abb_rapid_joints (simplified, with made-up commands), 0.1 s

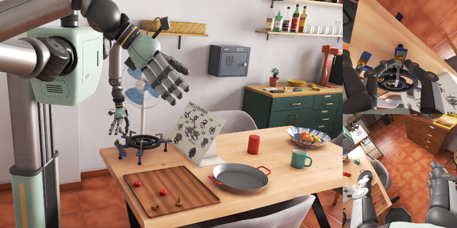R joints 52 103 -16 131 -66 4 -131, 496 -410 642, 79 9 -60, -4 -98 -19, 126, tips 0 -75 145, 23 74 147, 0 74 147, -23 74 147. L joints 0 102 -94 97 16 12 -24, 119 616 105, 21 -12 -97, 43 90 -2, 18, tips 0 19 145, 23 -102 129, 0 -17 147, -23 -102 129. Torso joints 886. Base. Camera 538 -1171 789, -7 95 -29, 99 10 6
T_ROB_R: MoveAbsJ [52.4,103.3,-15.6,130.8,-66.2,3.9,-130.7], v10, fine, tool0;
T_ROB_R: g_MoveTo 126.1;
T_ROB_R: Set_thumb [0.0,-75.3,145.1];
T_ROB_R: Set_index [23.0,73.6,146.7];
T_ROB_R: Set_middle [0.0,73.6,146.7];
T_ROB_R: Set_ring [-23.0,73.6,146.7];
T_ROB_L: MoveAbsJ [0.4,102.2,-93.7,97.2,15.8,11.9,-24.2], v10, fine, tool0;
T_ROB_L: g_MoveTo 18.4;
T_ROB_L: Set_thumb [0.0,18.9,145.1];
T_ROB_L: Set_index [23.0,-102.4,129.0];
T_ROB_L: Set_middle [0.0,-17.2,146.5];
T_ROB_L: Set_ring [-23.0,-102.3,129.2];
Set_torso [885.9];
Set_base [0.0,0.0,0.0];

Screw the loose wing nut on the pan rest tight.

T_ROB_R: MoveAbsJ [52.3,103.2,-15.3,130.8,-66.3,4.0,-130.7], v20, fine, tool0;
T_ROB_L: MoveAbsJ [5.6,104.9,-97.3,99.5,14.1,12.5,-14.5], v300, fine, tool0;
T_ROB_L: g_MoveTo 22.1;
T_ROB_L: Set_thumb [0.0,21.3,145.1];
T_ROB_L: Set_index [23.0,-102.0,129.5];
T_ROB_L: Set_middle [0.0,-18.0,146.4];
T_ROB_L: Set_ring [-23.0,-102.3,129.1];
Set_torso [885.0];
